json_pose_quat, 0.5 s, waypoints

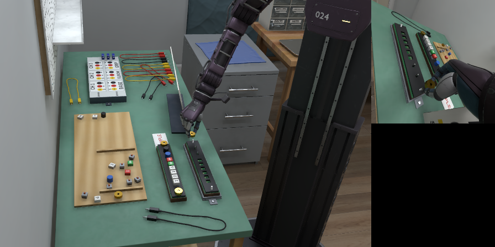R 154 -365 71, 0 0 -100, 99 -12 0, 9, tips 13 24 104, 13 55 105, 6 37 53, -8 35 48, -18 35 43. Base. Camera 1223 226 896, -73 -42 -54, -54 84 7
{"arm": {"position": [0.154, -0.365, 0.071], "rotation": [0.002, 0.747, 0.665, 0.001], "gripper": 0.009, "thumb": [0.013, 0.024, 0.104], "index": [0.013, 0.055, 0.105], "middle": [0.006, 0.037, 0.053], "ring": [-0.008, 0.035, 0.048], "little": [-0.018, 0.035, 0.043]}, "base": [0.000, 0.000, 0.000]}

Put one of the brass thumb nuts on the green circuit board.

{"arm": {"position": [0.150, -0.361, 0.059], "gripper": 0.000, "thumb": [0.014, 0.038, 0.100], "index": [0.015, 0.042, 0.101]}}
